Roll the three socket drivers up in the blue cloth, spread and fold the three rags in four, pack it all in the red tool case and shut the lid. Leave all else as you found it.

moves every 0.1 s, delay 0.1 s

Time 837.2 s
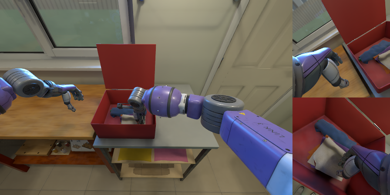C542 R486634346504593463499537593014t515532625i521561625m504562625r487563622e550563306 L412599350508600500499500400060t515490624i521415626m504416625r487415621e375543258 E500542

R495489504
hold
R500500500
hold
R498500500
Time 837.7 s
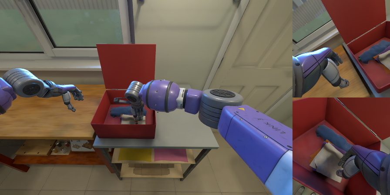C542 R484629347504593463499537593014t515532625i521561625m504562625r487563622e548560307 L412599350508600500499500400060t515490624i521415626m504416625r487415621e375543258 E500542

R492502502501500500500
R486503505502500501500
R480505507503500501500
R478505508503500502500
R479506509504500502500
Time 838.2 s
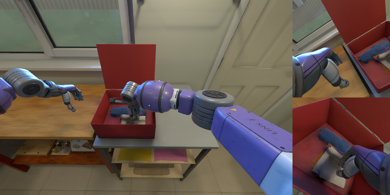C542 R477630350503594466499534594014t515532625i521561625m504562625r487563622e543561306 L412599350508600500499500400060t515490624i521415626m504416625r487415621e375543258 E500542

R482505509504500502500
R484505509504500502500
R486505509504499503500
R490505508504499503500
R493505509504500502500
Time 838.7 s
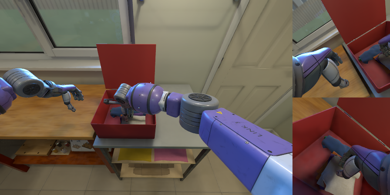C542 R469633354499596472497528596014t515532625i521561625m504562625r487563622e533563305 L412599350508600500499500400060t515490624i521415626m504416625r487415621e375543258 E500542

R496506509
R498506509
R499505508
R499505507
R500507505
